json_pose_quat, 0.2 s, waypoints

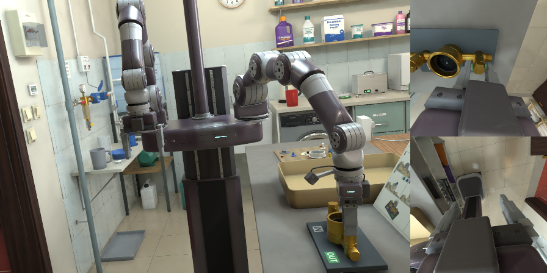R 311 -160 1133, 0 0 -100, 0 -100 0, 94. L 546 378 955, 0 -1 -100, 98 -18 1, 36. Base. Camera 1439 121 1394, -98 -8 -20, -6 99 -11
{"right": {"position": [0.311, -0.160, 1.133], "rotation": [0.001, 1.000, 0.000, -0.001], "gripper": 0.094}, "left": {"position": [0.546, 0.378, 0.955], "rotation": [0.005, 0.768, 0.640, -0.002], "gripper": 0.036}, "base": [0.000, 0.000, 0.000]}

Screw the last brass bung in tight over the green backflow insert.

{"right": {"position": [0.311, -0.159, 1.133], "rotation": [0.001, 1.000, 0.000, 0.000]}, "left": {"position": [0.546, 0.377, 0.955], "rotation": [0.005, 0.587, 0.809, -0.001]}, "base": [0.000, -0.001, 0.000]}
